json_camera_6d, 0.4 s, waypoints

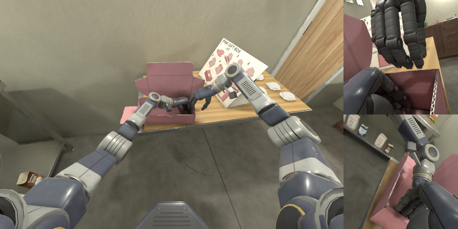R 143 -35 686, -8 65 75, -100 -5 -7, 32, tips 15 23 125, 21 70 125, 4 71 125, -13 71 122, -27 73 109. L 106 -15 773, 55 62 56, -73 68 -4, 0, tips 12 -39 122, 22 -46 124, 4 -48 124, -12 -51 122, -27 -53 109. Base. Head 0 49. Camera 1366, 0 -66 -75
{"right": {"position": [0.143, -0.035, 0.686], "rotation": [0.011, 0.755, -0.655, -0.997, -0.045, -0.069], "gripper": 0.032, "thumb": [0.015, 0.023, 0.125], "index": [0.021, 0.070, 0.125], "middle": [0.004, 0.071, 0.125], "ring": [-0.013, 0.071, 0.122], "little": [-0.027, 0.073, 0.109]}, "left": {"position": [0.106, -0.015, 0.773], "rotation": [0.409, 0.387, -0.827, -0.728, 0.684, -0.040], "gripper": 0.000, "thumb": [0.012, -0.039, 0.122], "index": [0.022, -0.046, 0.124], "middle": [0.004, -0.048, 0.124], "ring": [-0.012, -0.051, 0.122], "little": [-0.027, -0.053, 0.109]}, "base": [0.000, 0.000, 0.000], "head": [-0.001, 0.852]}

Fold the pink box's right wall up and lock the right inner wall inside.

{"right": {"position": [0.145, -0.029, 0.693], "rotation": [0.011, 0.755, -0.656, -0.997, -0.046, -0.070], "gripper": 0.032, "thumb": [0.015, 0.023, 0.125], "index": [0.021, 0.070, 0.125], "middle": [0.004, 0.071, 0.125], "ring": [-0.013, 0.071, 0.122], "little": [-0.027, 0.073, 0.109]}, "left": {"position": [0.107, -0.009, 0.778], "rotation": [0.411, 0.380, -0.828, -0.732, 0.679, -0.052], "gripper": 0.001, "thumb": [0.013, -0.042, 0.121], "index": [0.023, -0.052, 0.126], "middle": [0.004, -0.049, 0.125], "ring": [-0.012, -0.051, 0.122], "little": [-0.027, -0.053, 0.109]}, "base": [0.000, 0.000, 0.000], "head": [0.000, 0.852]}
